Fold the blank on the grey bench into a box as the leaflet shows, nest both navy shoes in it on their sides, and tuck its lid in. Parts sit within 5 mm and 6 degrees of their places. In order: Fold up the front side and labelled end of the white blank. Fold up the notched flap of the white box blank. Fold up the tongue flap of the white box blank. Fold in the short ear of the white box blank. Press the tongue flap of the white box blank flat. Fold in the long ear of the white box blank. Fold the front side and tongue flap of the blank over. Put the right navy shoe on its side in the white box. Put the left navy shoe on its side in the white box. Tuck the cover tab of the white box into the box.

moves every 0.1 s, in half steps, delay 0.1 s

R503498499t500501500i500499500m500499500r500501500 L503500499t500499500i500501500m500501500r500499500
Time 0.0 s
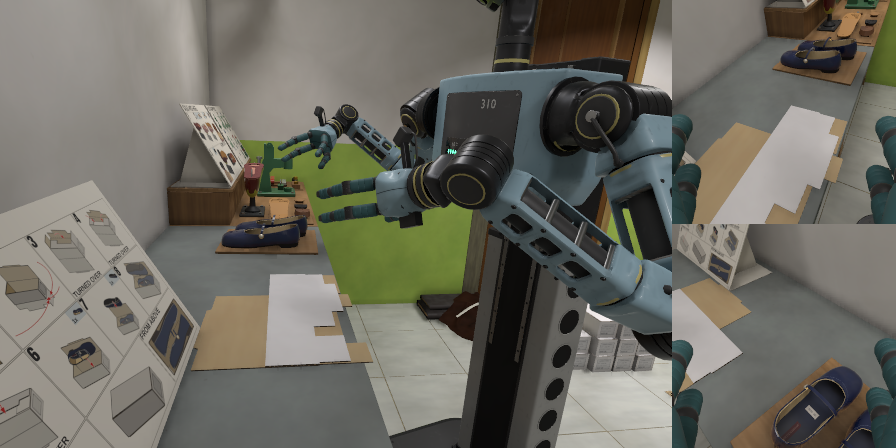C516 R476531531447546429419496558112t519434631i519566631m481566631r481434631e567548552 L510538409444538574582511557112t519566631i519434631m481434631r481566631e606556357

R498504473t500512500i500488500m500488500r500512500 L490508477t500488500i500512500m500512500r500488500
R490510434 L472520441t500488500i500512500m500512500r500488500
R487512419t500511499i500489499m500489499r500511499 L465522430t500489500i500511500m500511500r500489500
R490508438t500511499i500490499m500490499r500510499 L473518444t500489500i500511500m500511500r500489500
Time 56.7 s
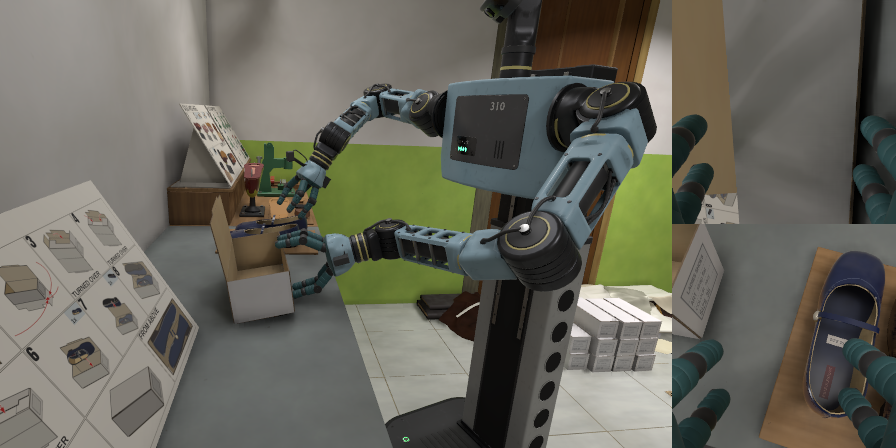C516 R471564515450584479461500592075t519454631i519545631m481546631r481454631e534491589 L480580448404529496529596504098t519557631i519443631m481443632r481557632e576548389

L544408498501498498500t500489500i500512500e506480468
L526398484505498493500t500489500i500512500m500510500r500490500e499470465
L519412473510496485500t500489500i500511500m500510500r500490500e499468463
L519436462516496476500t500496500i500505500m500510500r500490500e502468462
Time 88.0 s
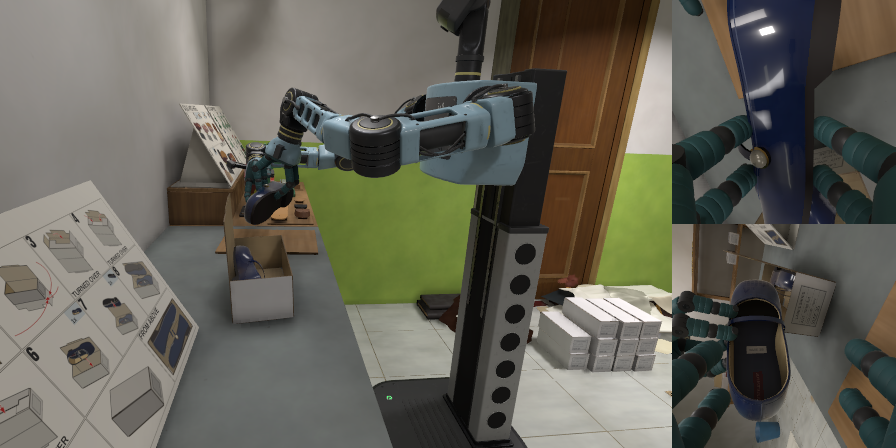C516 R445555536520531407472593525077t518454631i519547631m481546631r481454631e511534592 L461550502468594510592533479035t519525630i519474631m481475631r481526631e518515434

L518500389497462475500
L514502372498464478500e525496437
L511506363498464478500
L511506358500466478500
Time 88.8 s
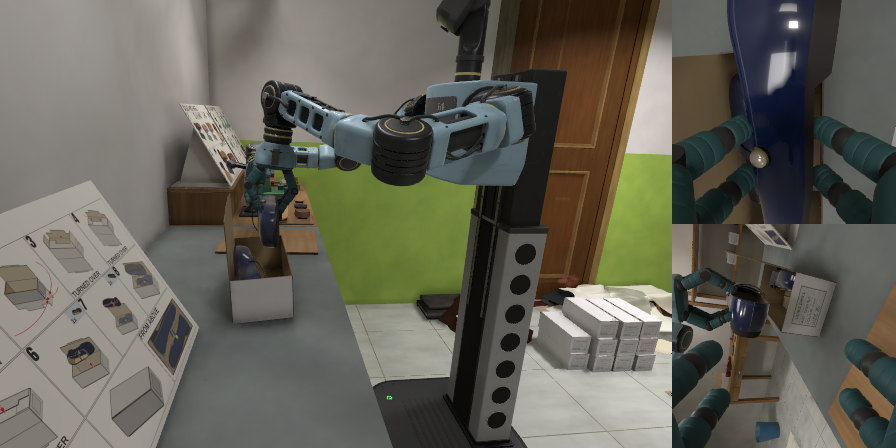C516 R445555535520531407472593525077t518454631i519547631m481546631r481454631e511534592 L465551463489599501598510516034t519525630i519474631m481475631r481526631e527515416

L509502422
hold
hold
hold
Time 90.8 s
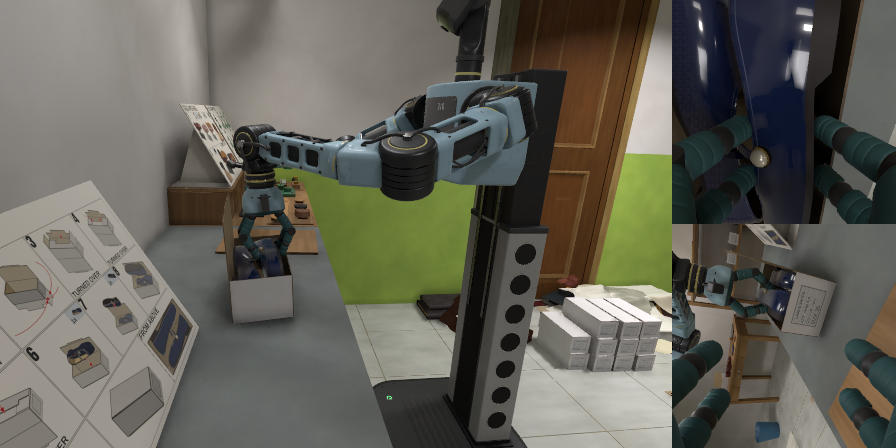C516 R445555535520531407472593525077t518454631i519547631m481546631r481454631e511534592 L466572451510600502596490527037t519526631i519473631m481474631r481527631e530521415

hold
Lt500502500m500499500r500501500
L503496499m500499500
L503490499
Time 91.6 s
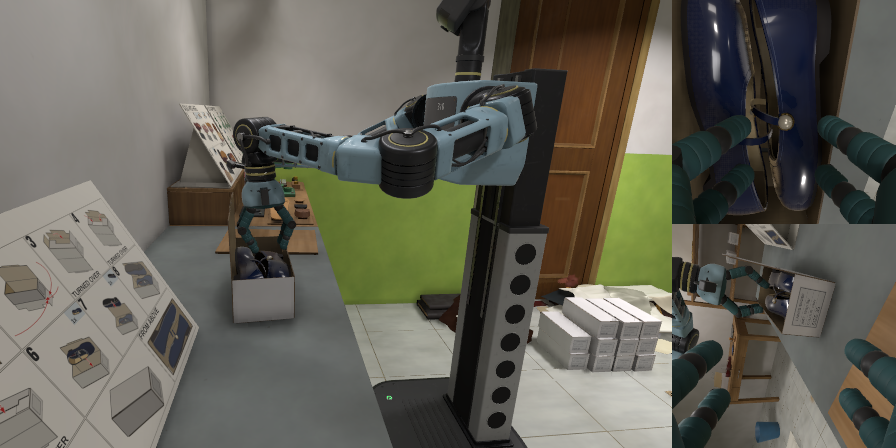C516 R445555535520531407472593525077t518454631i519547631m481546631r481454631e511534592 L466567451509600502596491527041t519529631i519471631m481472631r481529631e529520414

L511456500509468516500
L512466498509460521500
L512472498511456521500
L509478499511456521500
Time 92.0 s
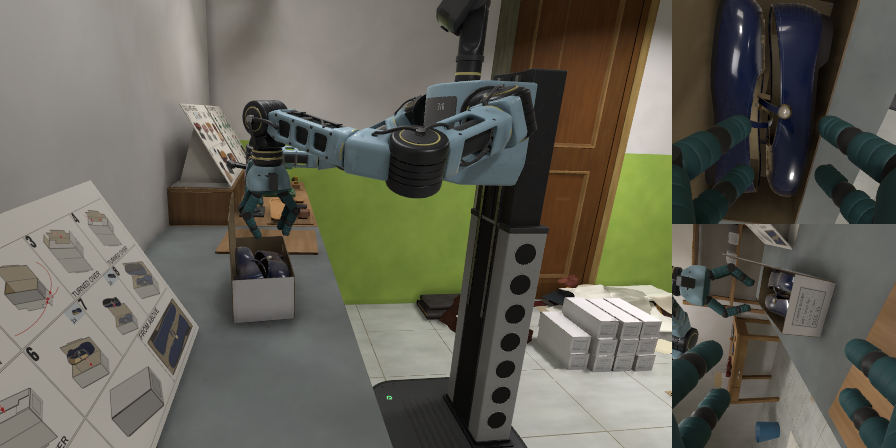C516 R445555535520531407472593525077t518454631i519547631m481546631r481454631e511534592 L467560451500600507591497542041t519529631i519471631m481472631r481529631e532519410

L506484500511454521500
L504490500510454523500e533504470
L502496501510456523500
L502500501510456523500
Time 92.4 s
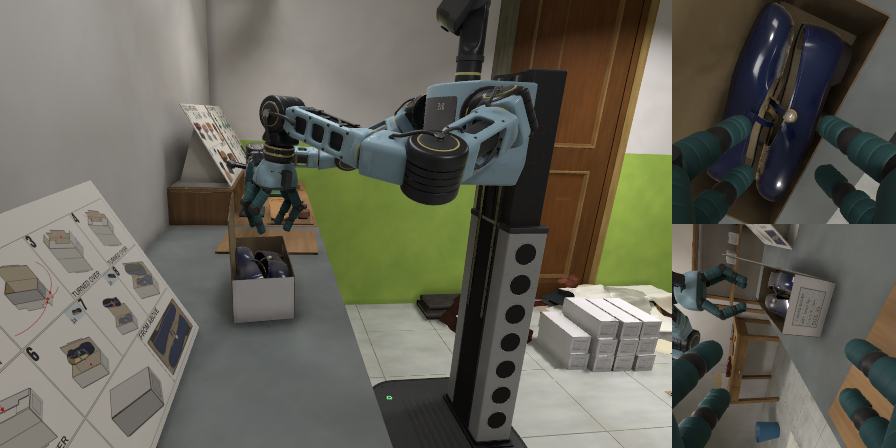C516 R445555535520531407472593525077t518454631i519547631m481546631r481454631e511534592 L467558451485598510577505563041t519529631i519471631m481472631r481529631e538520405

L502500501510456523500
L502502501511456521500
L501502503511456521500t500495499i500504500m500504500r500495500
L500504504510456523500t500495499
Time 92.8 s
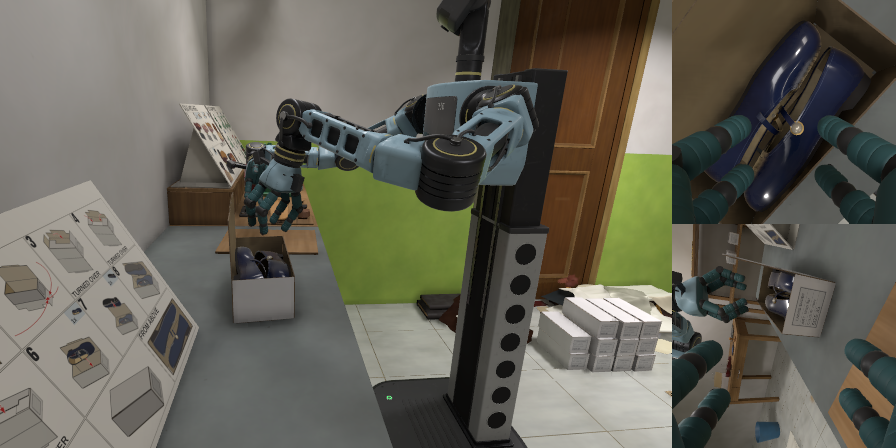C516 R445555535520531407472593525077t518454631i519547631m481546631r481454631e511534592 L467558451471595510559509581041t519529631i519472631m481472631r481529631e543521401

L500506504510456523500t500495500i500505500m500504500r500495500
L499506504510456523500t500496500i500504500m500504500r500495500
L499506502510456523500i500504500m500504500r500496500
L499506502510456523500t500497499i500505499m500505499r500495499
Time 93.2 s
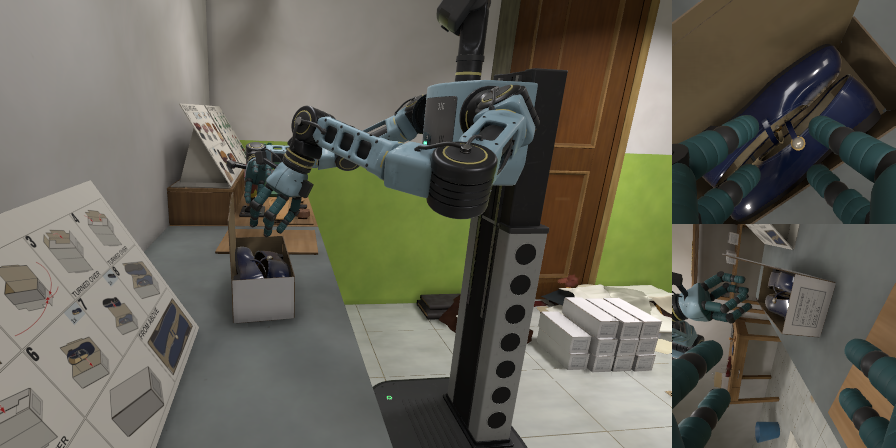C516 R445555535520531407472593525077t518454631i519547631m481546631r481454631e511534592 L466559451457590506536511593030t519523631i519477631m481477631r481523631e547524399

L499506504510454523500t500499500i500502500m500502500r500499500
L500508504510454523500t500497500i500505499m500504499r500495499
L498506506510456523500t500501501i500499501m500499501r500501501
L499506504510456523500t500497499i500505499m500505499r500494499
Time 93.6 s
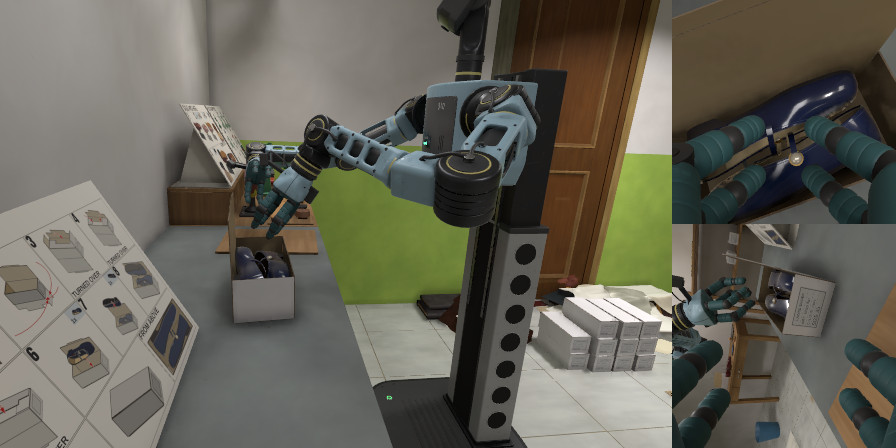C516 R445555535520531407472593525077t518454631i519547631m481546631r481454631e511534592 L465560451446584499511508599023t519520631i519481630m481480630r481519630e549527399

L499506504510456523500t500501501i500498501m500499501r500502501e499522513
L499506504510456523500
L499506504507462520500t500502501
hold
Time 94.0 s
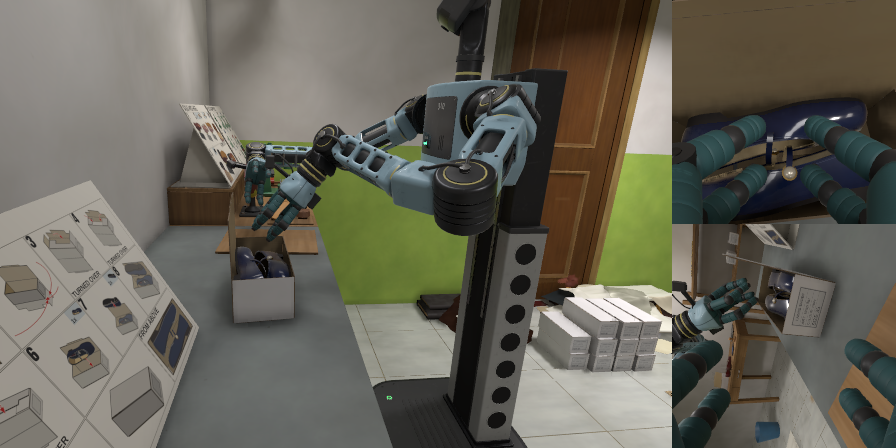C516 R445555535520531407472593525077t518454631i519547631m481546631r481454631e511534592 L465561452437577489486502599025t519521631i519480631m481480631r481520631e550530401

L501502503502488507500m500499500
hold
hold
hold
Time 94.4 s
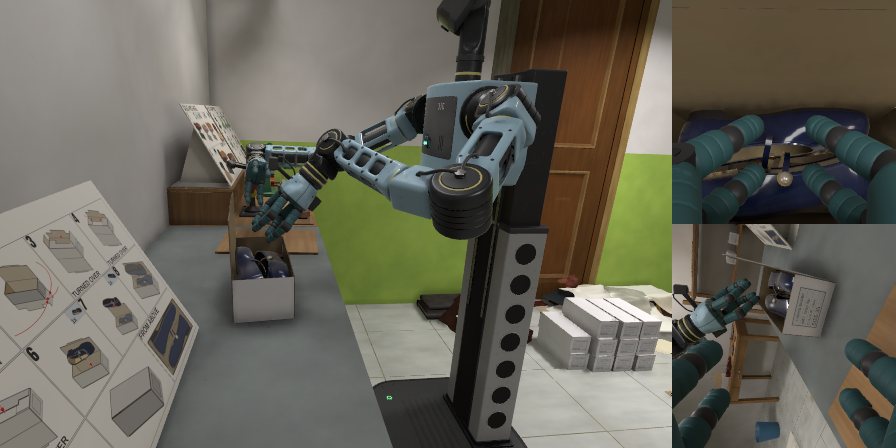C516 R445555535520531407472593525077t518454631i519547631m481546631r481454631e511534592 L464561452435574485478500598026t519521631i519479631m481479631r481521631e549533402

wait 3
L502500501
hold
hold
L495476496497500514500t500501500i500498500m500498500r500502500
L488454491494500526500
L484436487492500536500
L484430487493500540500
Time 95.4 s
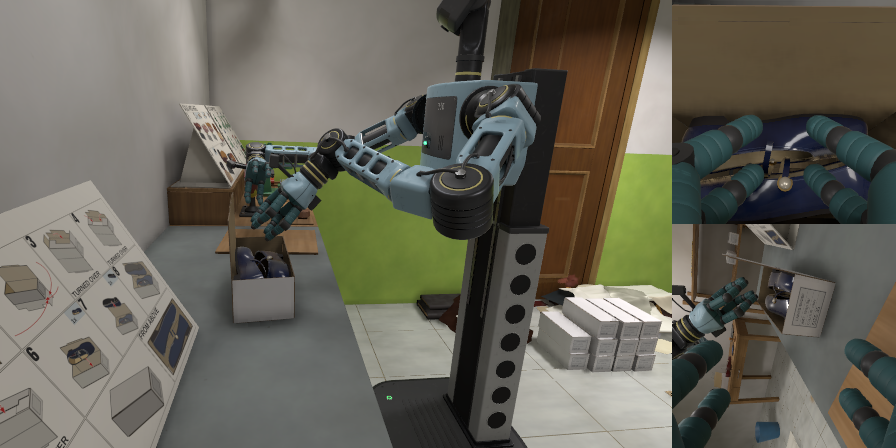C516 R445555535520531407472593525077t518454631i519547631m481546631r481454631e511534592 L463559452431571484478500598028t519522631i519478631m481478631r481522631e550532402

L482428486492500542500
L484430487491500539500e518514498
L488448491493500529500e514518503
L496470494495500517500
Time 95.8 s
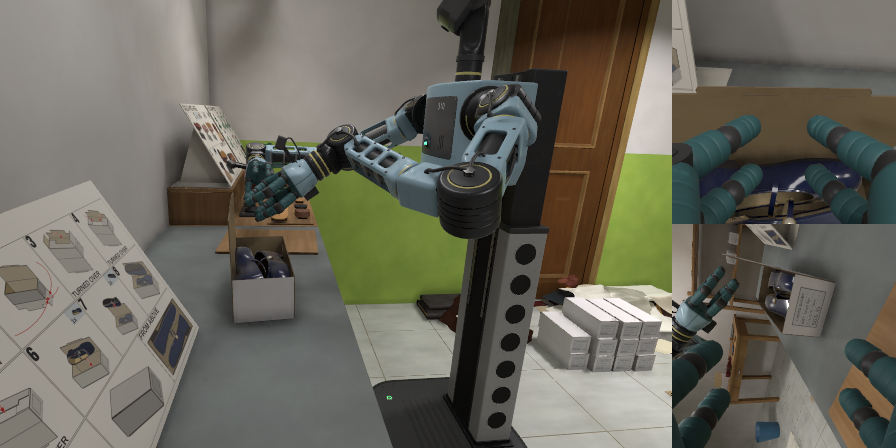C516 R445555535520531407472593525077t518454631i519547631m481546631r481454631e511533592 L460548449418554482478500598029t519522632i519478631m481477631r481523631e552532400

L499488497
hold
hold
hold
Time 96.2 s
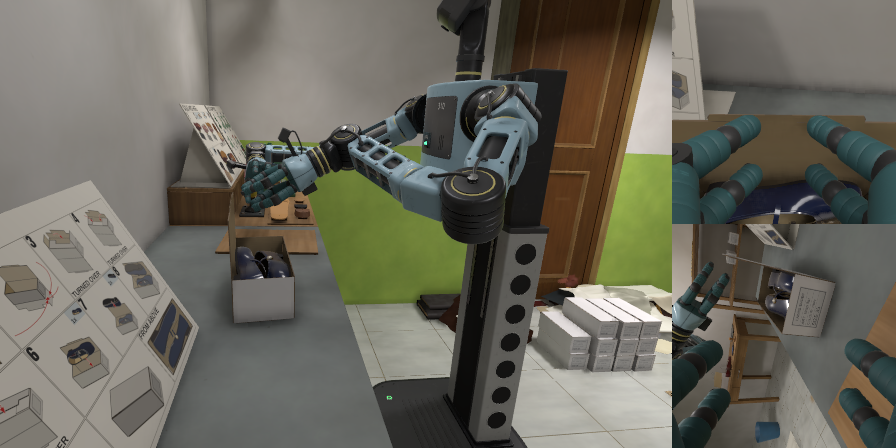C516 R445555535520531407472593525077t518454631i519547631m481546631r481454631e511533592 L459544449414547481478500598029t519522632i519477631m481477631r481523631e553534401

L476502495
L452504490
L443504486
L451504487
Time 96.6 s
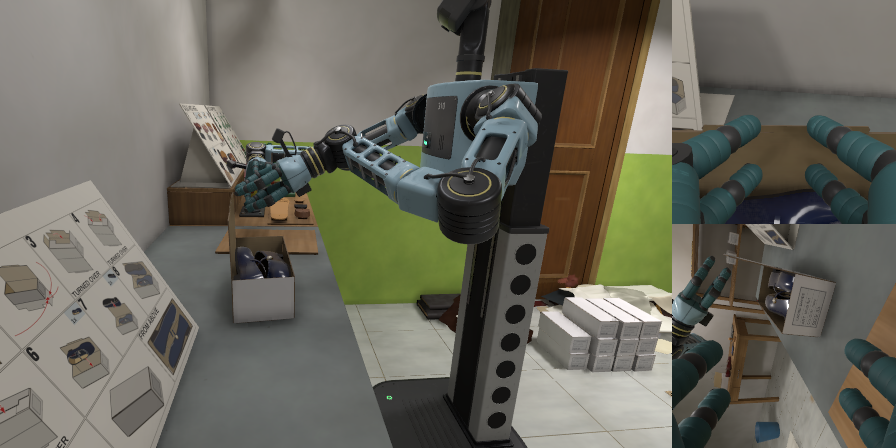C516 R445555535520531407472593525077t518454631i519547631m481546631r481454631e511533592 L455544448414547481478500598029t519522632i519477631m481477631r481523631e552534402

L471510491
L487516495
L498520499
L502520501
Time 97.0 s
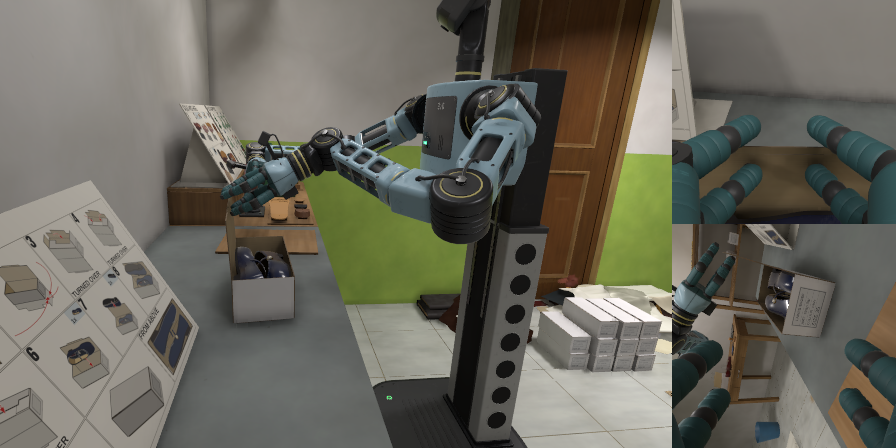C516 R445555535520531407472593525077t518454631i519547631m481546631r481454631e511533592 L449546447414547481478500598029t519522632i519477631m481477631r481523631e550535404

L504520501
L504518500
L504514500
hold
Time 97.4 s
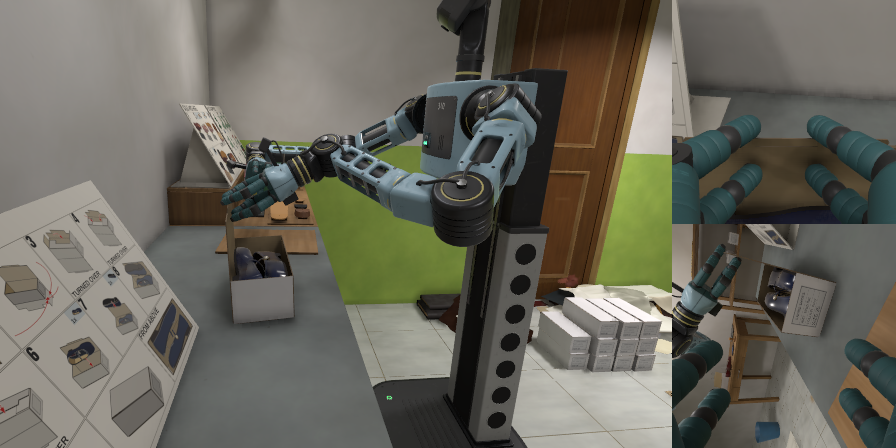C516 R445555535520531407472593525077t518454631i519547631m481546631r481454631e511533592 L450549447414547481478500598028t519522631i519478631m481477631r481523631e551536404

hold
Lt500501499
hold
hold
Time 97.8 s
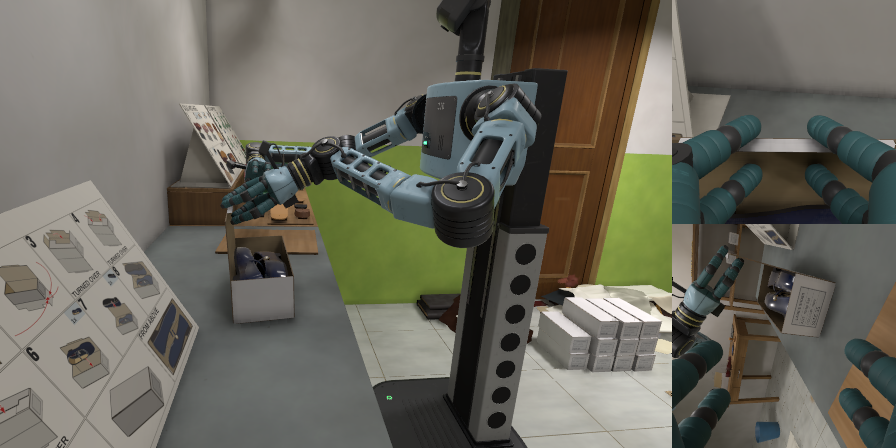C516 R445555535520531407472593525077t518454631i519547631m481546631r481454631e511533592 L450550447414547481478500598029t519522631i519478631m481477631r481523631e551536404

hold
Lt500500501
hold
L506494500501500498500
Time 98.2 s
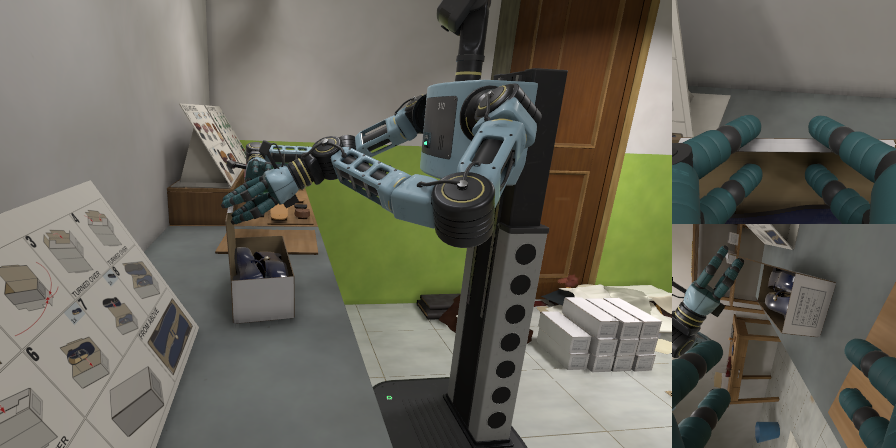C516 R445555535520531407472593525077t518454631i519547631m481546631r481454631e511533592 L450550447414547481478500598029t519523631i519478631m481477631r481523631e551536404

L516484504502500494500
L520468504503502486500e488478493
L518454503505504476500e477468493
L504444500507508466500
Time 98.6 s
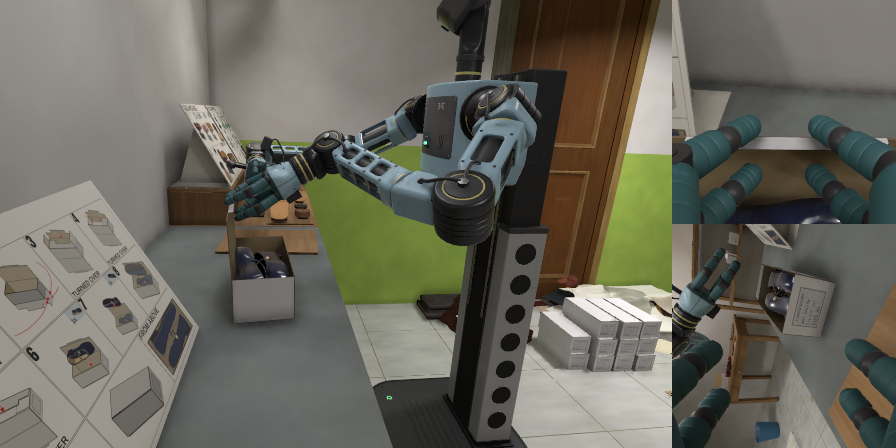C516 R445555535520531407472593525077t518454631i519547631m481546631r481454631e511533592 L452548447416551482479500598029t519523631i519478631m481477631r481523631e551535403

L488440497507512460500
L466450493507514455500
L444468489507514455500
L438496488508514458500
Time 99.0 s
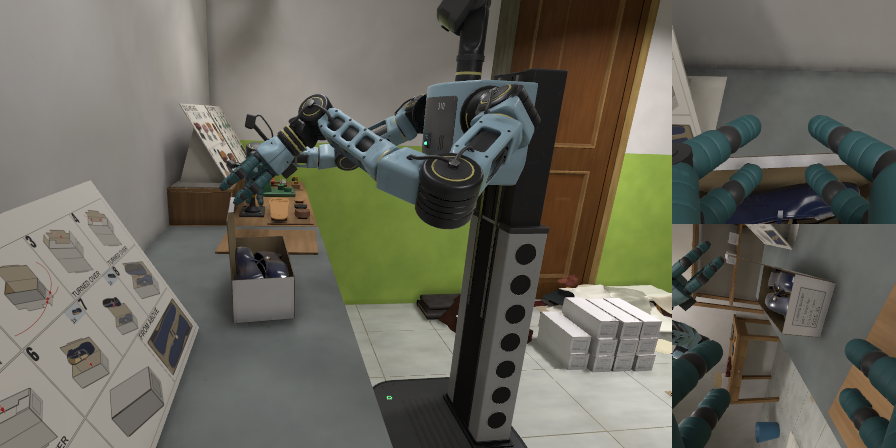C516 R445555535520531407472593525077t518454631i519547631m481546631r481454631e511533592 L449540446428568488484501599029t519523631i519478631m481477631r481523631e544529404

L445524491506514464500
L470538495504514474500
L498542499501512486500
L530536505500512494500
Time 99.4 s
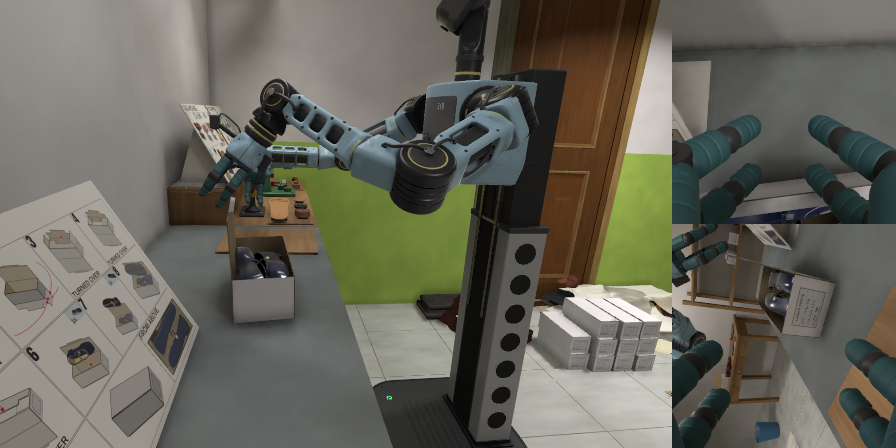C516 R445555535520531407472593525077t518454631i519547631m481546631r481454631e511533592 L441543445442581495492500600029t519523631i519478631m481477631r481523631e535525410

L556526511500512500500e535512471
L573518516500510500500
L580518516
L580526516500504500500
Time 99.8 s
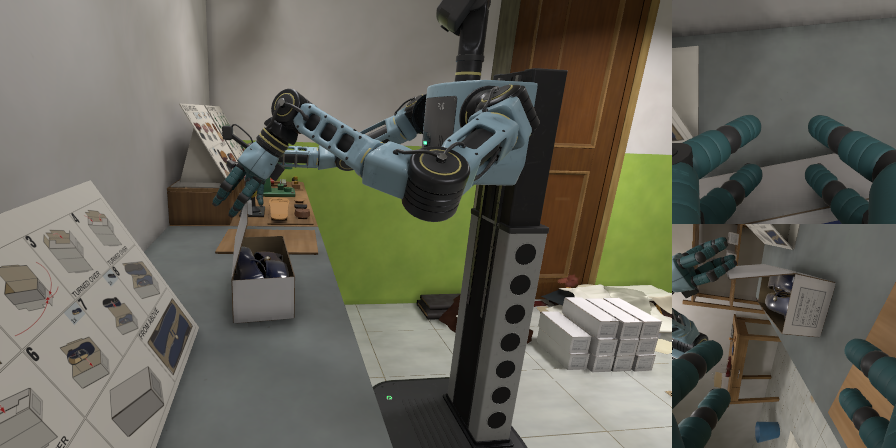C516 R445555535520531407472593525077t518454631i519547631m481546631r481454631e511534592 L449548447442582499498500600029t519523631i519478631m481477631r481523631e539527407

L575534517
L571544515
L565550515
L556556511
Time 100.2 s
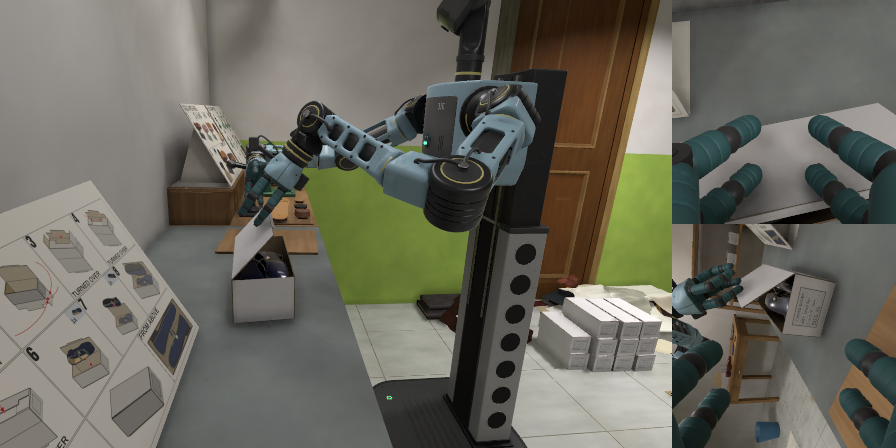C516 R445555535520531407472593525077t518454631i519547631m481546631r481454631e511533592 L461553450442581499499500600029t519523631i519478631m481477631r481523631e547530402

L546558509
L536556508
L528552507
L517546505e514508497
